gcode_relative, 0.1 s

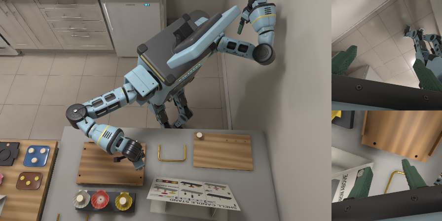R 254 -499 189, 0 -1 -100, -97 26 0, 57. L 130 477 374, -1 0 -100, 0 -100 0, 110. Base. Camera 591 -582 1378, -34 30 -89, 69 73 -2

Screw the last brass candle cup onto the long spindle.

T1 G91 G1 X8.1 Y21.0 Z0.7 A0.1 B0.0 C2.6 S57.5
